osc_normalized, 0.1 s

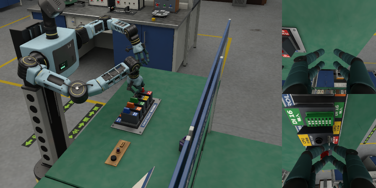R 503 98 114, -5 38 -92, -100 -1 5, 0, tips 18 -5 130, 19 6 130, -19 5 130, -19 -4 130. L 453 362 162, 41 2 -91, -5 100 0, 21, tips 19 19 131, 19 -19 131, -19 -19 131, -19 19 131. Base. Camera 1017 -1133 939, -31 78 -54, 93 36 -1

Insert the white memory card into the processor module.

[-0.001, 0.000, -0.021, 0.000, -0.005, 0.000, 1.00, 0.000, 0.000, 0.000, 0.000, 0.000, 0.000, 0.000, 0.000, 0.000, 0.000, 0.000, 0.000, 0.000, 0.000, 0.000, 0.000, 0.000, 0.000, 0.62, 0.000, 0.000, 0.000, 0.000, 0.000, 0.000, 0.000, 0.000, 0.000, 0.000, 0.000, 0.000, 0.000, 0.000, 0.000]
